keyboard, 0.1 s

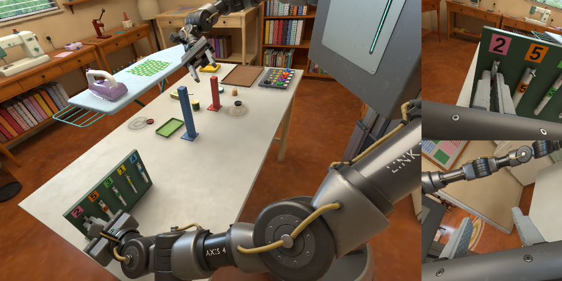R -48 260 639, 25 23 -94, -82 57 -8, 60. L -368 484 273, -87 17 47, 48 0 88, 7. Base. Camera 597, -7 65 76, 99 11 0

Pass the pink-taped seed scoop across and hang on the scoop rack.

L> a3 f1 w1 x7
